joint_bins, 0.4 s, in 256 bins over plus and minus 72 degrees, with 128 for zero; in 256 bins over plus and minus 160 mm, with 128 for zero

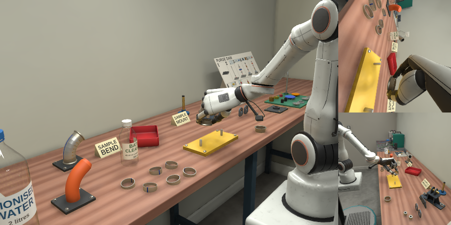R joints 35 -9 139 -78 -50 20, 553 -151 101, 64 -33 -69, 55 83 12, 25, tips 21 35 177, 22 97 178, 9 64 89, -15 61 80, -31 59 72. Torso joints 506. Base. Camera -172 864 525, 65 -70 -29, -74 -67 -4

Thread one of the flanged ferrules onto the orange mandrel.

110 121 131 133 127 152 18 128 128 128 128 128 128 128 128 128 128 128 128 128 128 128 128 128 128 128
